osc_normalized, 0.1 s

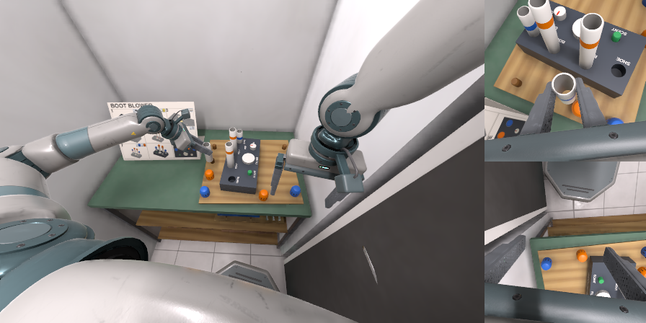R 353 -74 328, 0 0 -100, 0 100 0, 128. L 563 298 184, 40 -41 -82, -72 -69 -1, 32. Camera 128 22 707, 61 16 -78, 26 -97 0

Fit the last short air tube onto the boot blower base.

[0.000, 0.000, 0.000, 0.000, 0.000, 0.000, -1.00, -0.066, -0.127, 0.027, -0.002, 0.008, -0.048, 0.61]
